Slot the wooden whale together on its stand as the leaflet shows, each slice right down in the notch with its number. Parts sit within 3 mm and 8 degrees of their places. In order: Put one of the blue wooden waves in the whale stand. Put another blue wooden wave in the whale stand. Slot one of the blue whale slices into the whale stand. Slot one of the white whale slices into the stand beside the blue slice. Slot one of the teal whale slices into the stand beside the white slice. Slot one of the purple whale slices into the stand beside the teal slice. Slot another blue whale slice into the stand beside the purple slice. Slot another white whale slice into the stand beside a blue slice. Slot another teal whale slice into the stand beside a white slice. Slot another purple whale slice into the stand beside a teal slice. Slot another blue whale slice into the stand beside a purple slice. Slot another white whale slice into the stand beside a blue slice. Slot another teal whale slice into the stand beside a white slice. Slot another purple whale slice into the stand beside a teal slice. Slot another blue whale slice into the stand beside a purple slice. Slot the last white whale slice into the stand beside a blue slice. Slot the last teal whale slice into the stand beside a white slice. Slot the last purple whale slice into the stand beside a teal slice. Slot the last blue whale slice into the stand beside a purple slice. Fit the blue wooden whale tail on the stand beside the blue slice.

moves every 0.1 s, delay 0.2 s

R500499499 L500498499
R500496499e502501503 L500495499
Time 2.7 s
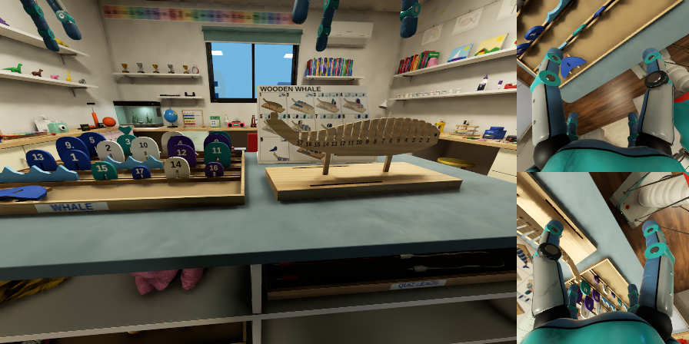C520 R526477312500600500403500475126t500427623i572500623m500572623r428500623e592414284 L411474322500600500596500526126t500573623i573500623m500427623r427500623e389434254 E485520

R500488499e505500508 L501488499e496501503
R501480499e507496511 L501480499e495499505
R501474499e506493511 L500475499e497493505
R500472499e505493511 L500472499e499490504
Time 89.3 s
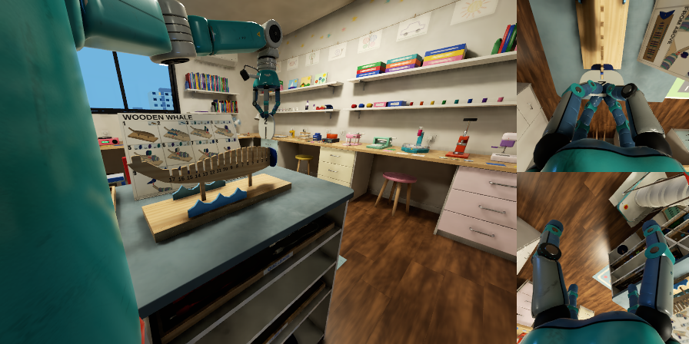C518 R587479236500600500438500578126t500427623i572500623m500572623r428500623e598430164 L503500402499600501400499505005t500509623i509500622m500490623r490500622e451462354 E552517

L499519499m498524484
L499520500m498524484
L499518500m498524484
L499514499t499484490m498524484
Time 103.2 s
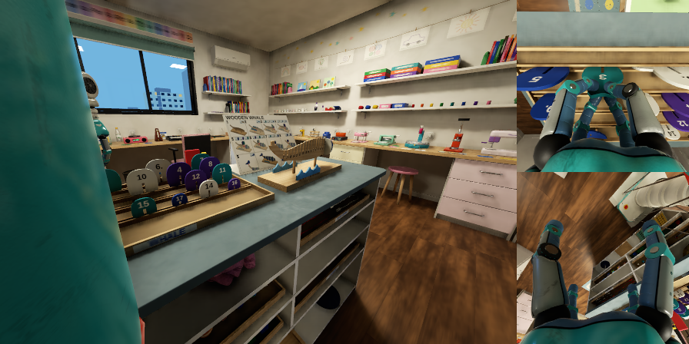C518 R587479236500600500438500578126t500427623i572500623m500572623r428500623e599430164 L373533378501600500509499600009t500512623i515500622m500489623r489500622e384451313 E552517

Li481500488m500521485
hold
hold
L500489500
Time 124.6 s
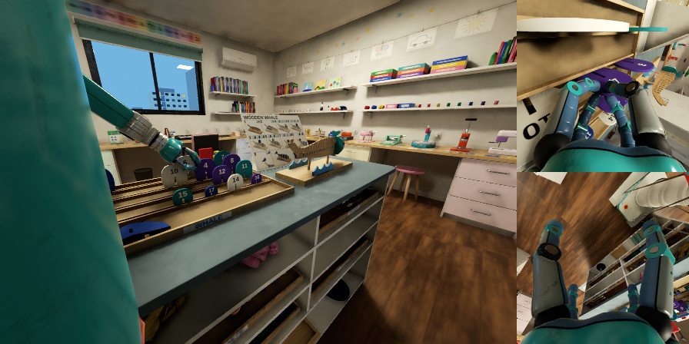C518 R587479236500600500438500578126t500427623i572500623m500572623r428500623e598430164 L437543405558567547492447585012t500512623i513500623m500487623r487500623e390462326 E552517

Lt500498499i498500499m500502499r502500499
Lt500491495i489500494m500510494r512500494
Lt500484491i480500487m500519487r520500487
Lt500481488i476500482m500524483r525500482
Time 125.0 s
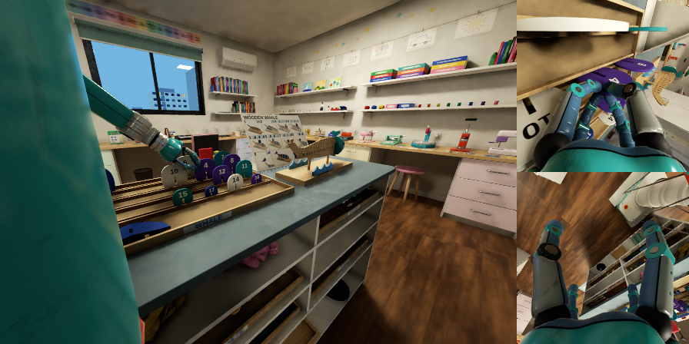C518 R587479236500600500438500578126t500427623i572500623m500572623r428500623e598430164 L437543405558567547492448585009t500511623i511500623m500489623r489500623e390462326 E552517

Lt500483489i477500484m500523484r524500483
Lr523500484
hold
hold
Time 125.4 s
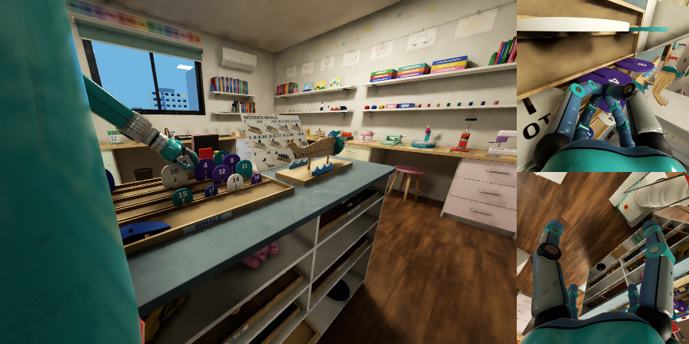C518 R587479236500600500438500578126t500427623i572500623m500572623r428500623e598430164 L437543405558567547492448585006t500509623i509500622m500490622r490500622e390462326 E552517

L500489499
L500477499
L499465499
L499457499500501501500
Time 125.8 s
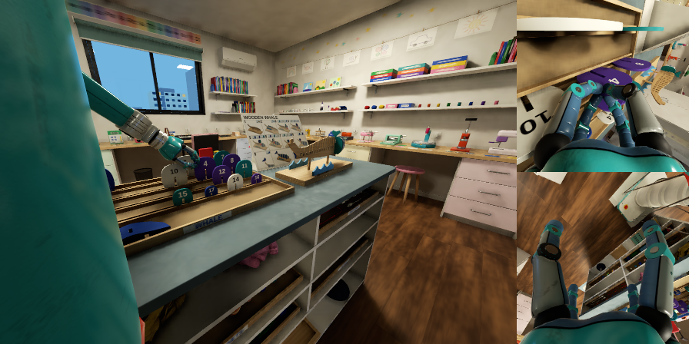C518 R587479236500600500438500578126t500427623i572500623m500572623r428500623e598430164 L437538405558567547492447585006t500509623i509500622m500490622r490500622e389459324 E552517

L500458500499506509500
L502464500498510517500
L504470501497514522500
L504470501496517525500e511492508
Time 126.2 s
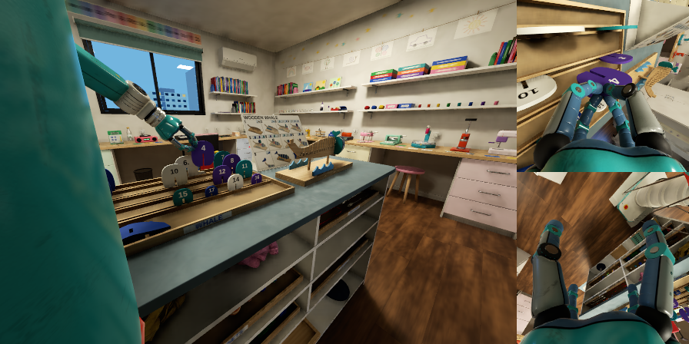C518 R587479236500600500438500578126t500427623i572500623m500572623r428500623e599430164 L437522405552575541506449586006t500509623i509500622m500490622r490500622e390449321 E552517

L506471498494519525500
L508472496493519525500
L512476493492520524500
L516479492491520522500
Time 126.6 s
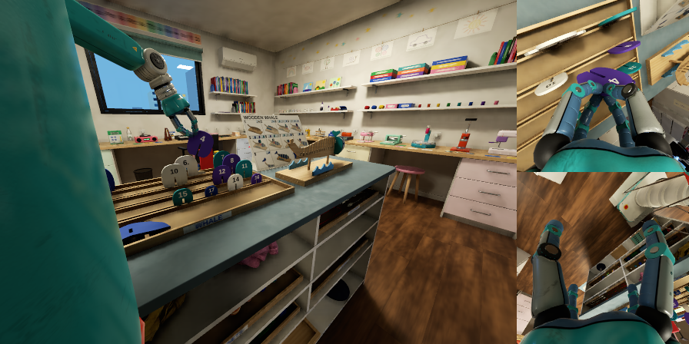C518 R587479236500600500438500578126t500427623i572500623m500572623r428500623e599430164 L439511404529593523545466582006t500509623i509500622m500490622r490500622e395448326 E552517

L518481490489521519500
L519483488487522515500
L519485488486523503500
L518486488485522491500
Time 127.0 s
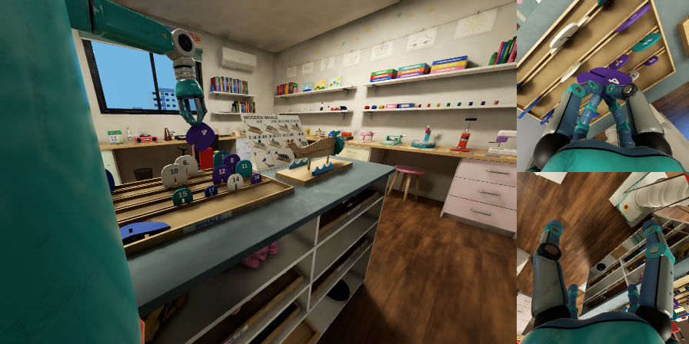C518 R587479236500600500438500578126t500427623i572500623m500572623r428500623e598430164 L446503399506600502575495566006t500509623i509500622m500490622r490500622e405454337 E552517

L517485487485522483500
L517485488486521480500
L518485488487520479500
L519486488488519478500
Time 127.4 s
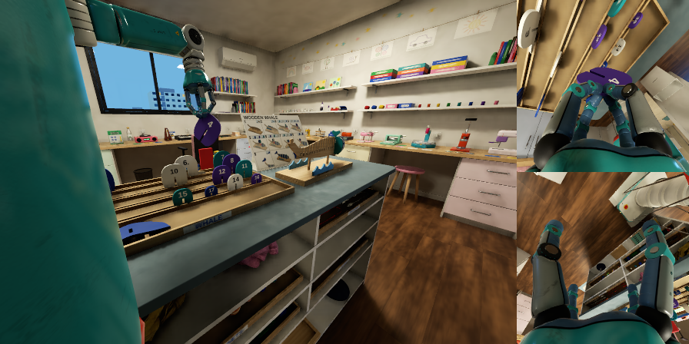C518 R587479236500600500438500578126t500427623i572500623m500572623r428500623e599430164 L455497394522595476591489540006t500509623i509500622m500490622r490500622e411458343 E552517

L518486488489519477500
L517486489491517476500
L515488490492514478500
L511491492494510482500e507504505
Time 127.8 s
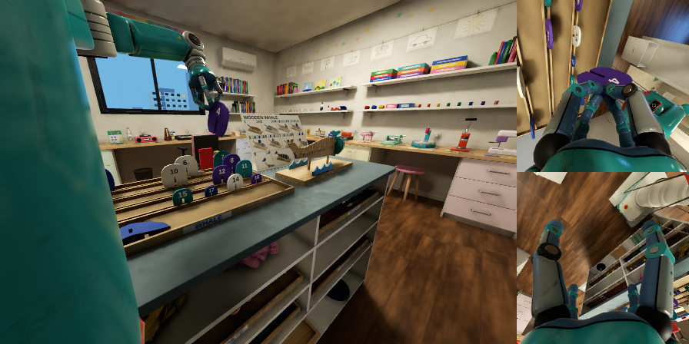C518 R587479236500600500438500578126t500427623i572500623m500572623r428500623e598430164 L463491388542578453591462518006t500509623i509500622m500490622r490500622e416462346 E552517

L506494495497506490500
L502496498499502496500
hold
hold
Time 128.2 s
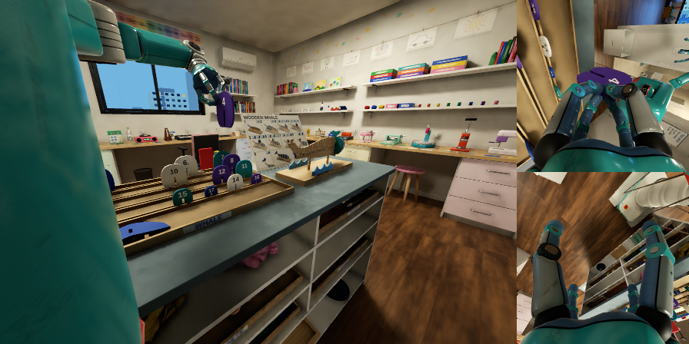C518 R587479236500600500438500578126t500427623i572500623m500572623r428500623e598430164 L467488386550567445584447512006t500509623i509500622m500490622r490500622e418463348 E552517

hold
L499499499
hold
B505500500
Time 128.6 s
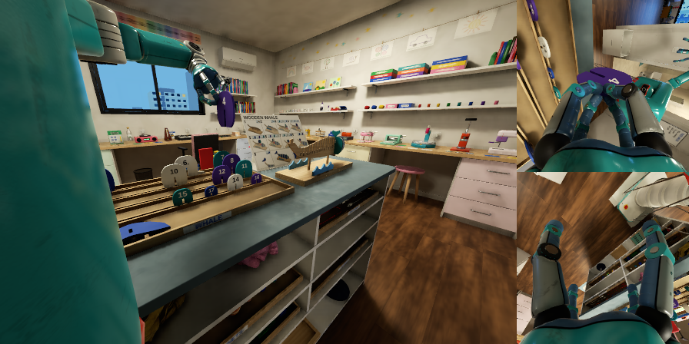C518 R587479236500600500438500578126t500427623i572500623m500572623r428500623e598430164 L467488386550567445584447512006t500509623i509500622m500490622r490500622e418463348 E552517

B512500500
B520500500
B527500500
B534500500
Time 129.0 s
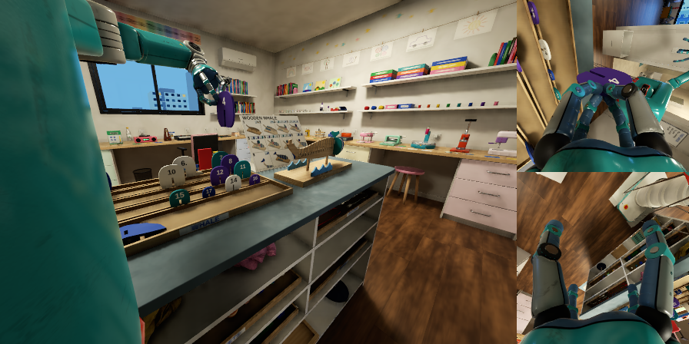C518 R587479236500600500438500578126t500427623i572500623m500572623r428500623e599430164 L467488386550567445584447512006t500509623i509500622m500490622r490500622e418463348 E552517

B540500500
B547500500
B553500501
B558500501
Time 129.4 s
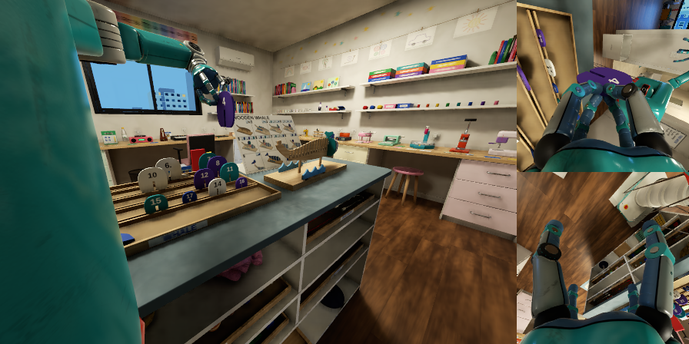C518 R587479236500600500438500578126t500427623i572500623m500572623r428500623e599430164 L467488386550567445584447512006t500509623i509500622m500490622r490500622e418463348 E552517

B562500501
B565500501
B569500501
B571500501
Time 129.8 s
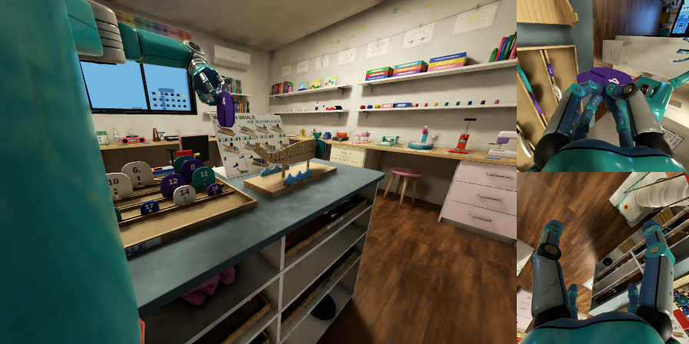C518 R587479236500600500438500578126t500427623i572500623m500572623r428500623e599430164 L467488386550567445584447512006t500509623i509500622m500490622r490500622e418463348 E552517

B572500501
B573500501
B573500501
B572501501
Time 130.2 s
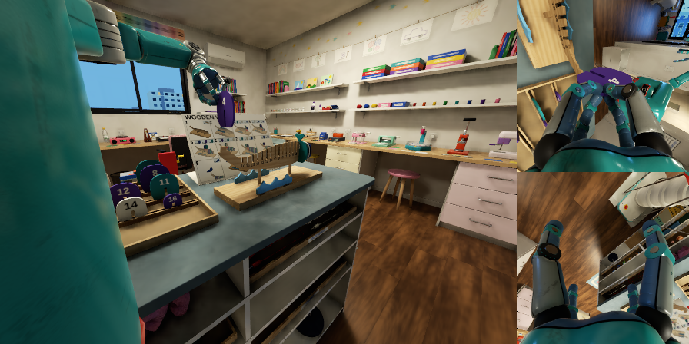C518 R587479236500600500438500578126t500427623i572500623m500572623r428500623e599430164 L467488386550567445584447512006t500509623i509500622m500490622r490500622e418463348 E552517

B569501501
B566501499
B564500498
B559500498
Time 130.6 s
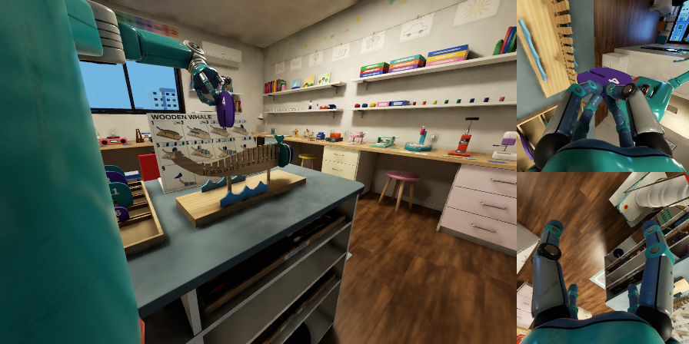C518 R587479236500600500438500578126t500427623i572500623m500572623r428500623e598430164 L467488386550567445584447512006t500509623i509500622m500490622r490500622e418463347 E552517

B555500498
B549500498
B543500498
B537500498
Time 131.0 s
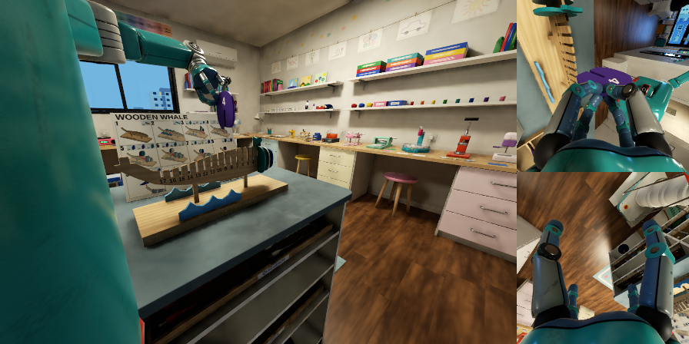C518 R587479236500600500438500578126t500427623i572500623m500572623r428500623e598430164 L467489386550567444584448512006t500509623i509500622m500490622r490500622e417463347 E552517

B529500498
B522500498
B515500499
Li478500485m499522485r524500483 B507500499
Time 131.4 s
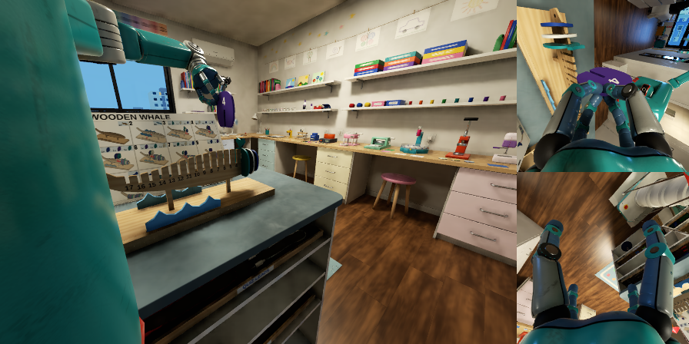C518 R587479236500600500438500578126t500427623i572500623m500572623r428500623e598430164 L467489386550567444584447512006t500509623i509500622m500490622r490500622e417463347 E552517

hold
hold
hold
hold
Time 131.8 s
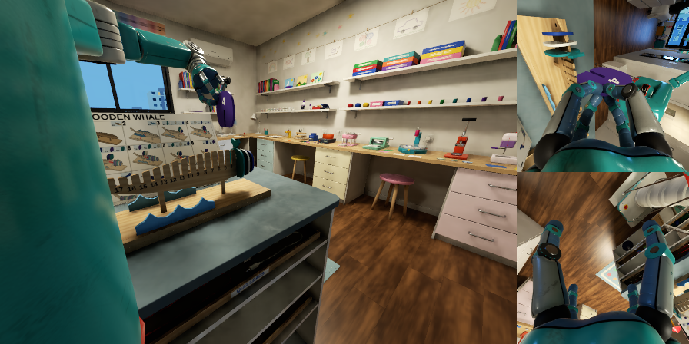C518 R587479236500600500438500578126t500427623i572500623m500572623r428500623e599430164 L467488386550567445584447512006t500509623i509500622m500490622r490500622e418463348 E552517

hold
hold
hold
hold
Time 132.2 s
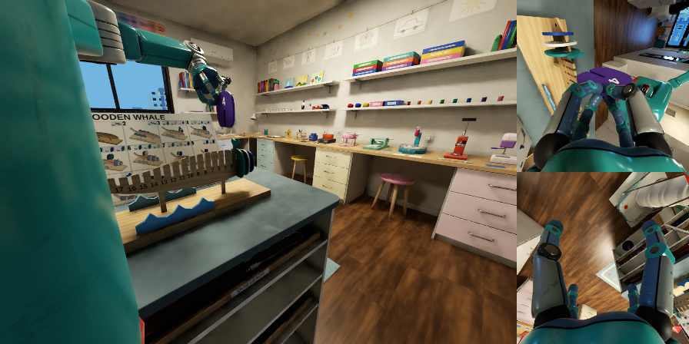C518 R587479236500600500438500578126t500427623i572500623m500572623r428500623e598430164 L467488386550567445584447512006t500509623i509500622m500490622r490500622e418463348 E552517

hold
L501510500
L503522499
L504529499499501500500
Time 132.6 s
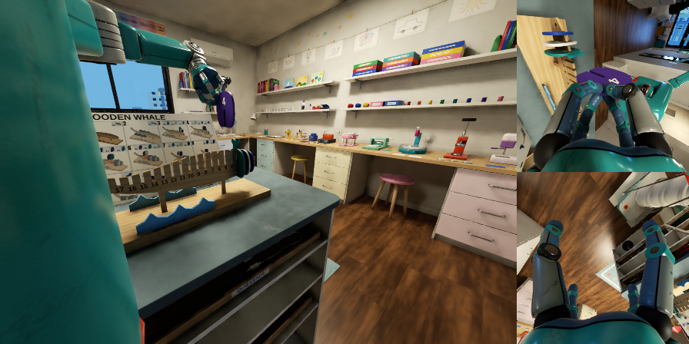C518 R587479236500600500438500578126t500427623i572500623m500572623r428500623e598430164 L467490386550567445584447512006t500509623i509500622m500490622r490500622e418463348 E552517

L504530500
L503528500
L501524500
L499522500
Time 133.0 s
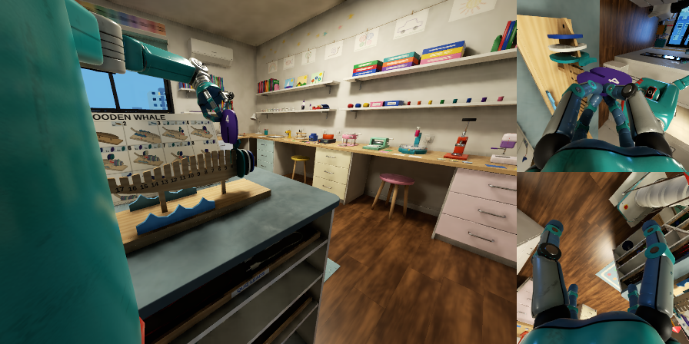C518 R587479236500600500438500578126t500427623i572500623m500572623r428500623e598430164 L469503386549566444584447512006t500509623i509500622m500490622r490500622e417467348 E552517

L499522500
L499519499
L499513499
L499506500
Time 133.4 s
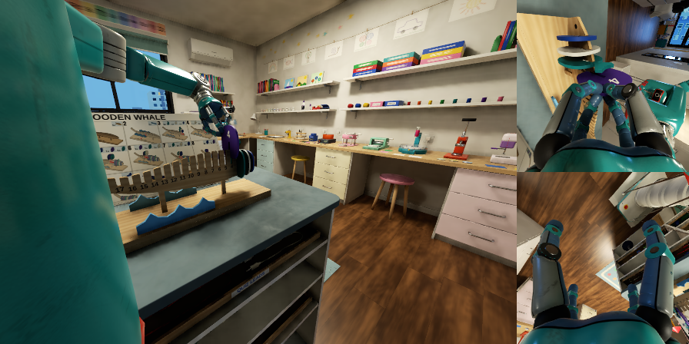C518 R587479236500600500438500578126t500427623i572500623m500572623r428500623e598430164 L469513386549566444584447512006t500509623i509500622m500490622r490500622e417471349 E552517

hold
hold
hold
hold
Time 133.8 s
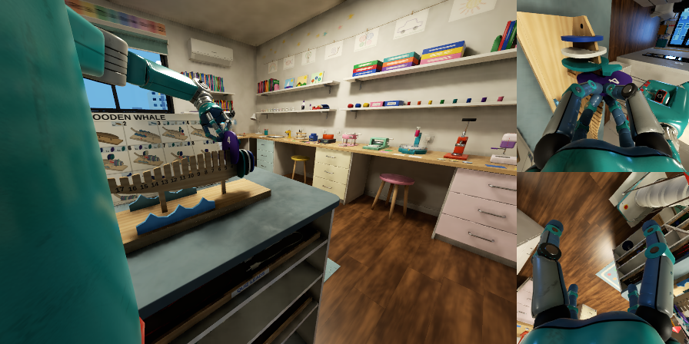C518 R587479236500600500438500578126t500427623i572500623m500572623r428500623e598430164 L469515386549566444584447512006t500509623i509500622m500490622r490500622e417471349 E552517

hold
L500498500
hold
hold
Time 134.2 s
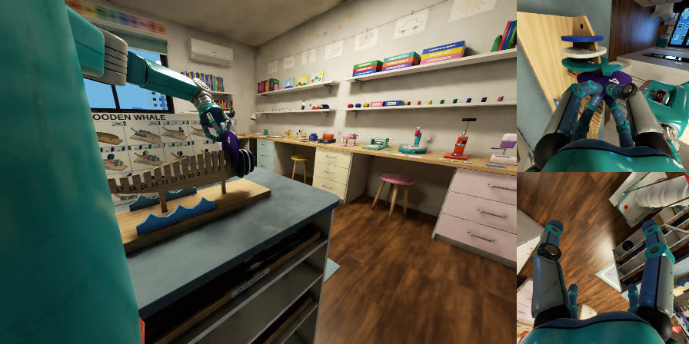C518 R587479236500600500438500578126t500427623i572500623m500572623r428500623e598430164 L469515386549566444584447512006t500509623i509500622m500490622r490500622e417471349 E552517

hold
hold
hold
hold
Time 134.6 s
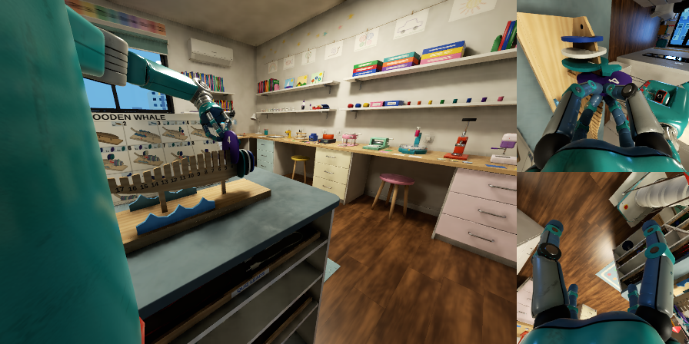C518 R587479236500600500438500578126t500427623i572500623m500572623r428500623e598430164 L469515386549566444584447512006t500509623i509500622m500490622r490500622e418471349 E552517

L500499499
L500501499
L500503499
L499506499
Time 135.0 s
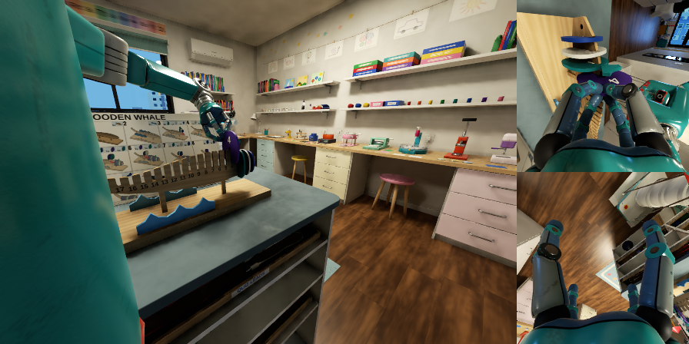C518 R587479236500600500438500578126t500427623i572500623m500572623r428500623e598430164 L469515386549566444584447512006t500509623i509500622m500490622r490500622e418471349 E552517

L499511499
L499515500
L500518500
L500519500
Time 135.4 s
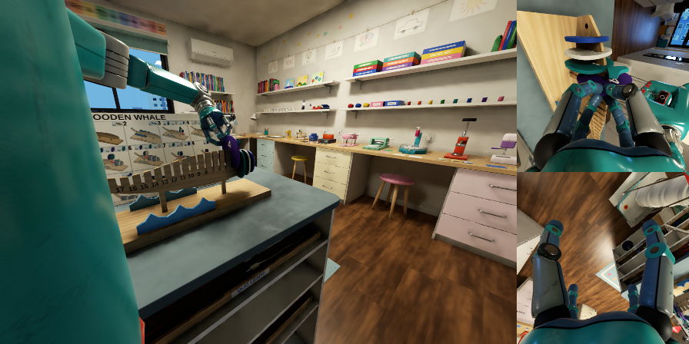C518 R587479236500600500438500578126t500427623i572500623m500572623r428500623e598430164 L469520386549566444584447512006t500509623i509500622m500490622r490500622e418473349 E552517

L499516499500501499500
L499512499
L499506500500500500500
hold
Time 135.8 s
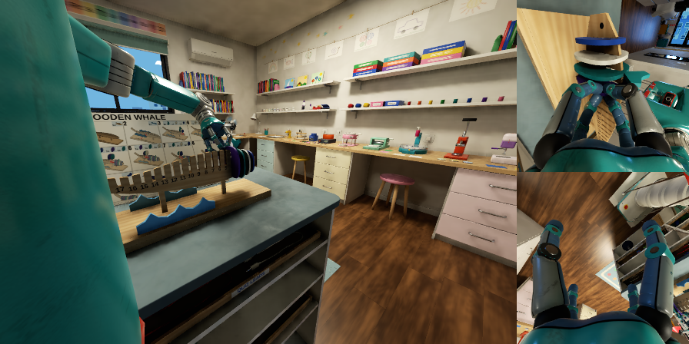C518 R587479236500600500438500578126t500427623i572500623m500572623r428500623e598430164 L469527386549566443584447511006t500509623i509500622m500490622r490500622e419477350 E552517

hold
L500499499
hold
hold
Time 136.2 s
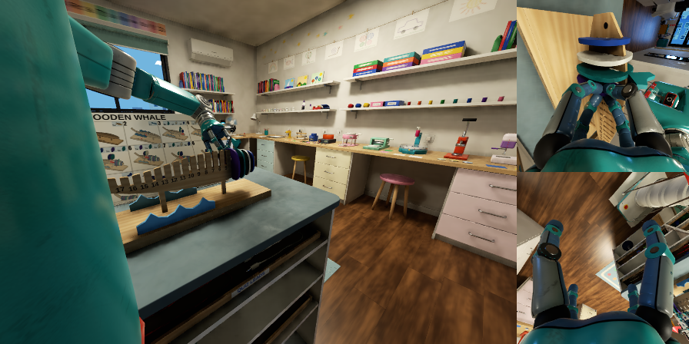C518 R587479236500600500438500578126t500427623i572500623m500572623r428500623e598430164 L469528386549566443584447511006t500509623i509500622m500490622r490500622e419477350 E552517

Lt500488493i483500490m499517490r519500488
Lt500496498i494500497m500506497r507500497
L500499500t500501500i501500500m500499500r499500500
Lt500502500i502500500m500498500r498500500
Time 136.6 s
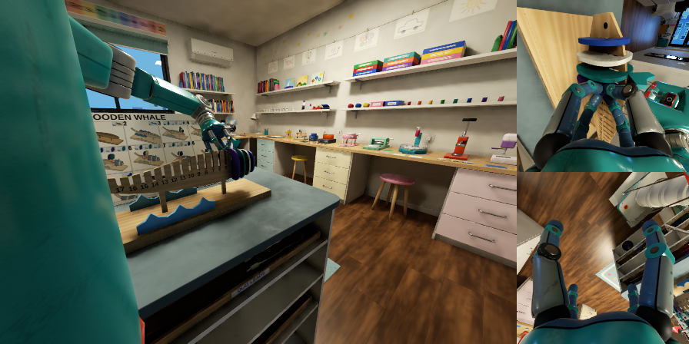C518 R587479236500600500438500578126t500427623i572500623m500572623r428500623e598430164 L469528386549566443584447511007t500510623i510500622m500490622r490500623e419477350 E552517

Lt500503500i503500500m500497500r497500500
Lt500504500i504500500m500496500r496500500
Lt500507500i507500500m500492500r493500500
Lt500506500
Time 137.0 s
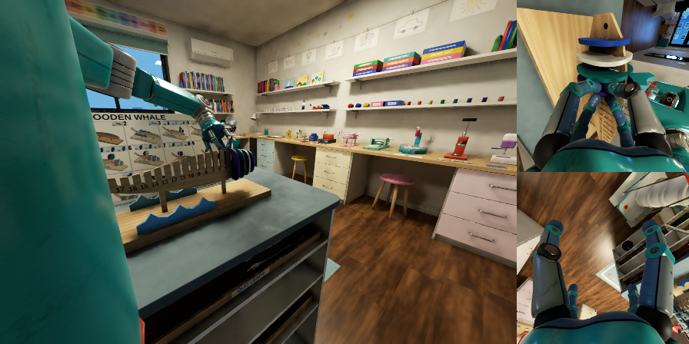C518 R587479236500600500438500578126t500427623i572500623m500572623r428500623e598430164 L469528386549566443584447511014t500513623i513500623m500486622r486500623e419477350 E552517

Lm500497501r496500500
hold
Lt500503501
hold
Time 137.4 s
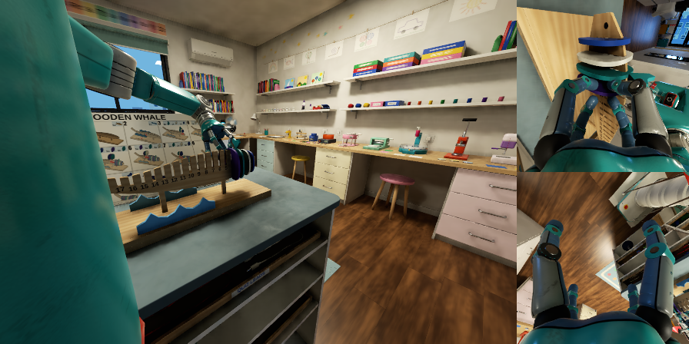C518 R587479236500600500438500578126t500427623i572500623m500572623r428500623e599430164 L469528386549566443584447511024t500518623i519500623m500481623r481500623e419477350 E552517

hold
L500498500t500503501
L499497501
L497495503t500503501
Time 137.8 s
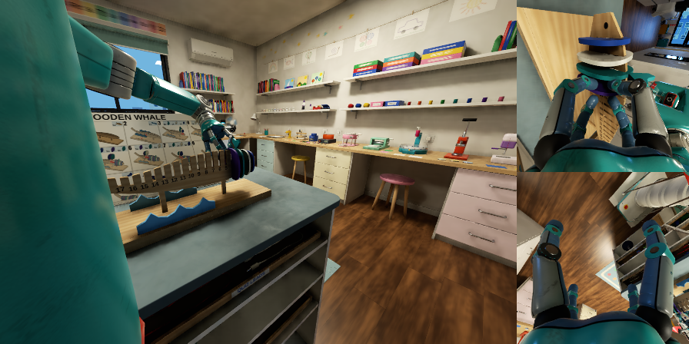C518 R587479236500600500438500578126t500427623i572500623m500572623r428500623e599430164 L469528386549566443584447511024t500518623i519500623m500481623r481500623e419477350 E552517

L496491504t500503501
L497484503
L498475501500499501500t500499500
L496462500500495507500
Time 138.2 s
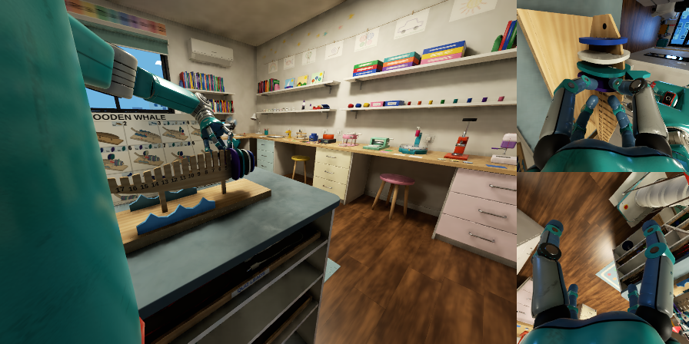C518 R587479236500600500438500578126t500427623i572500623m500572623r428500623e598430164 L468524388549566443584447511027t500521624i519500623m500481623r481500623e420477350 E552517

L490453499499490513500
L473456497499485519500
L454464497500481522500
L442474497500478523500
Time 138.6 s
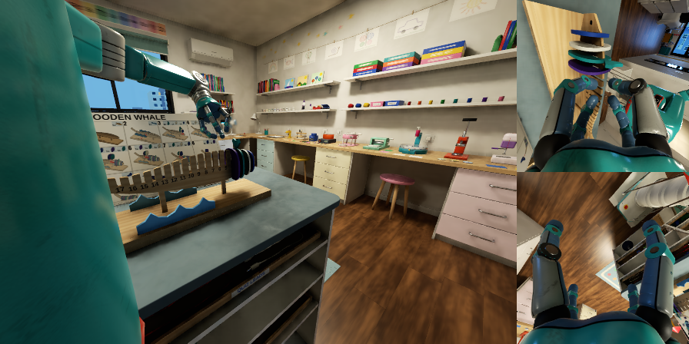C518 R587479236500600500438500578126t500427623i572500623m500572623r428500623e598430164 L463507388544574449590463524025t500520624i519500623m500481623r481500623e414466347 E552517

L438480496501477523500
L438483496502476522500
R500499499 L438484497503475520500
L438484497504475519500
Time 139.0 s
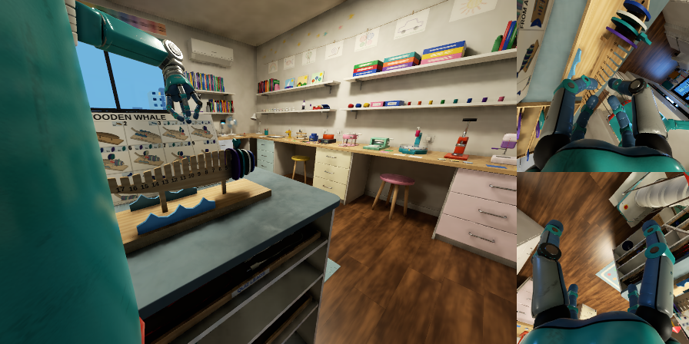C518 R587479236500600500438500578126t500427623i572500623m500572623r428500623e599430164 L437498386532588464584492554025t500520623i519500623m500481623r481500623e402453336 E552517

L437483496505474518500e483480473
L438483496506473517500
L438484496507473516500
L438485497508473515500
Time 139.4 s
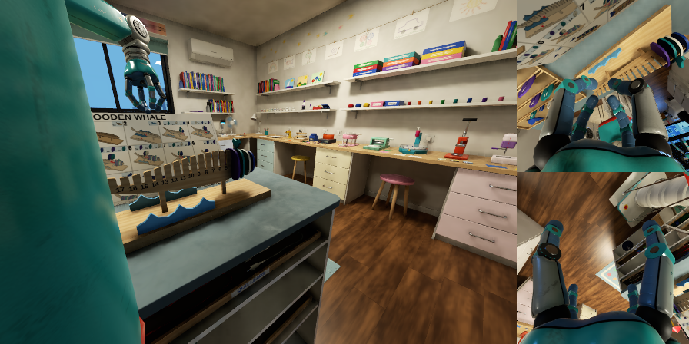C518 R587479236500600500438500578126t500427623i572500623m500572623r428500623e599430164 L410492385518596480556506582025t500520623i519500623m500481623r481500623e395444324 E552517

L441486497509474513500
L449491497508477510500
L461496498507482507500
L478498499504490504500
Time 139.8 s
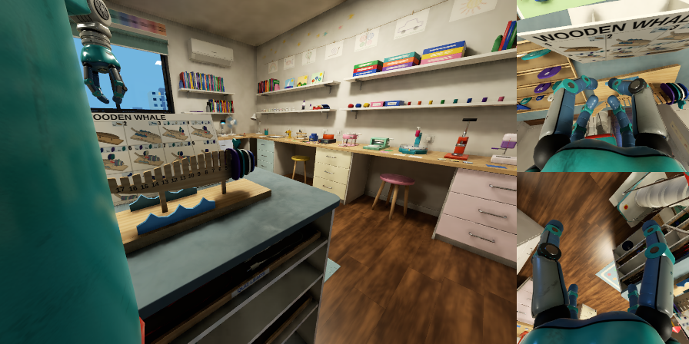C518 R587479236500600500438500578126t500427623i572500623m500572623r428500623e599430164 L384487384504600496520503598025t500520623i519500623m500481623r481500623e393438315 E552517

L492499499
hold
hold
hold
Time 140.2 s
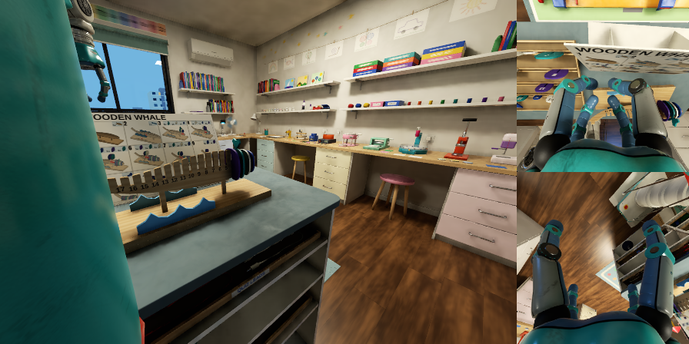C518 R587479236500600500438500578126t500427623i572500623m500572623r428500623e598430164 L378487384500600500511500599025t500520623i519500623m500481623r481500623e392437313 E552517

hold
L501499500
L501500500
hold
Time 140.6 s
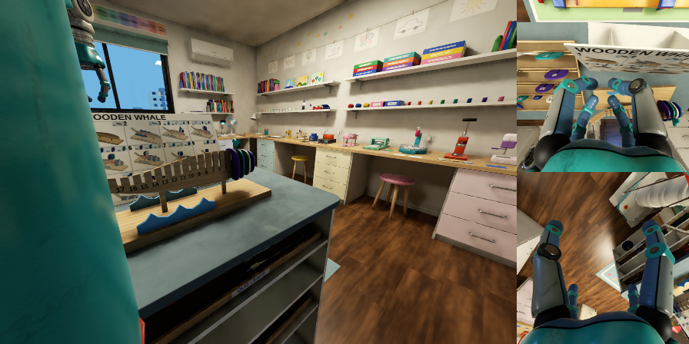C518 R587479236500600500438500578126t500427623i572500623m500572623r428500623e599430164 L379487384500600500511500599025t500520623i519500623m500481623r481500623e392437313 E552517

hold
hold
L499499499 B499500499
B494500499
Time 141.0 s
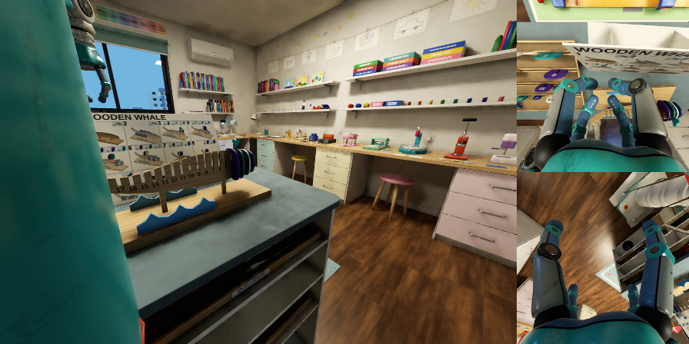C518 R587479236500600500438500578126t500427623i572500623m500572623r428500623e599430164 L379487384500600500511500599025t500520623i519500623m500481623r481500623e392437313 E552517

B487500499
B480500499
B473500499
B466500499
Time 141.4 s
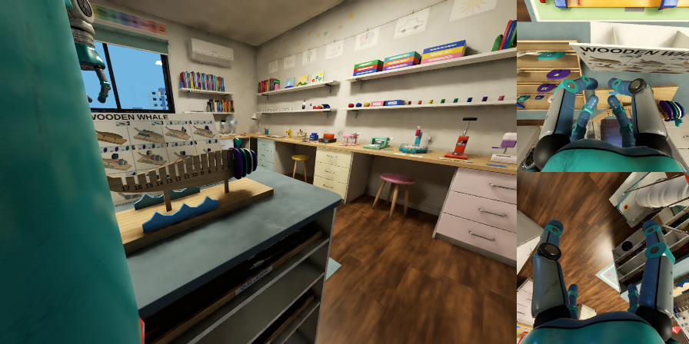C518 R587479236500600500438500578126t500427623i572500623m500572623r428500623e598430164 L379487384500600500511500599025t500520623i519500623m500481623r481500623e392437313 E552517

B460500499
B454500499
R498498499 B449500499
B444500499
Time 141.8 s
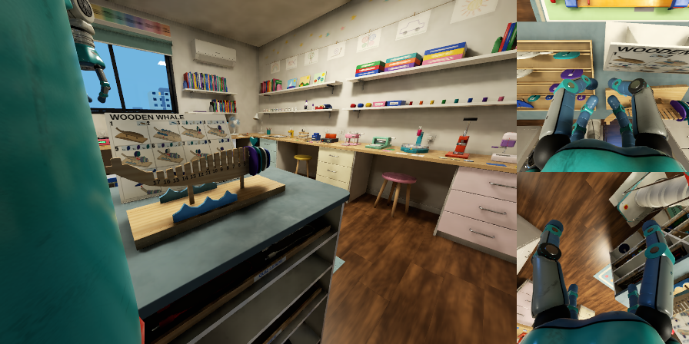C518 R587479236500600500438500578126t500427623i572500623m500572623r428500623e598430164 L379487384500600500511500599025t500520623i519500623m500481623r481500623e392437313 E552517

B438500499
B436500499
B433500499
B430500499
